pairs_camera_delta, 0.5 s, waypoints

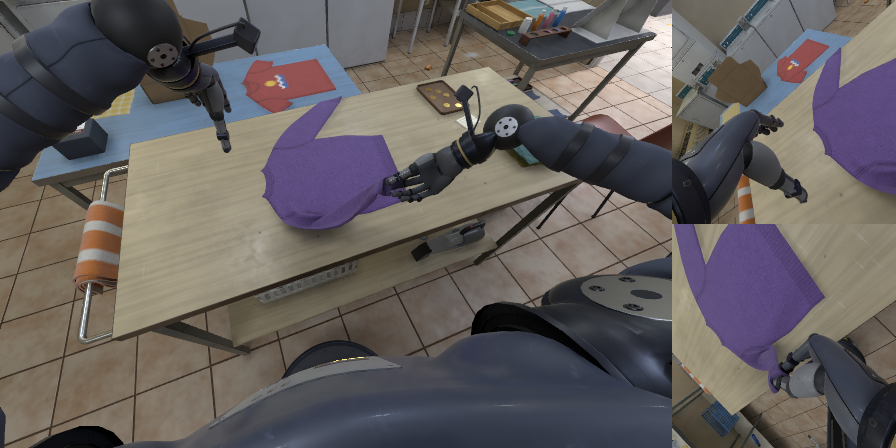R 122 -91 548, -93 35 8, 15 17 97, 0, tips 16 39 125, 21 51 126, 9 52 127, -12 47 122, -28 49 109. L -212 -188 476, 0 53 85, 26 82 -51, 96, tips 15 12 123, 21 -106 124, 4 -106 125, -13 -107 122, -28 -104 102. Base. Head -15 58. Camera 1448, 0 -53 -85

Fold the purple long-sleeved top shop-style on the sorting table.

R: position x=-15 y=-25 z=+16 rotation rx=-8.7 ry=+5.6 rz=+0.4 thumb thumb_x=+4 thumb_y=+40 thumb_z=-22 index index_x=-2 index_y=-24 index_z=-12 middle middle_x=-4 middle_y=-14 middle_z=-8 ring ring_x=+0 ring_y=+0 ring_z=+0 little little_x=+0 little_y=+0 little_z=+0 | L: position x=+0 y=+0 z=+0
